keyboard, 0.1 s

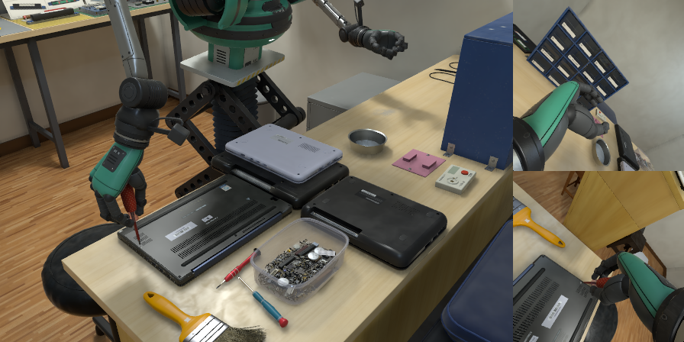R -236 488 673, 7 97 22, -66 21 -72, 10, tips 16 33 124, 24 59 125, 6 56 125, -10 43 56, -22 42 51. L 365 377 1313, -19 2 -98, -98 3 20, 42, tips 15 -18 124, 23 -75 126, 6 -75 125, -10 -40 66, -21 -39 60. Base. Camera 584, -1 51 86, 100 2 0

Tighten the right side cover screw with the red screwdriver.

R> d1 f2 s1 x9
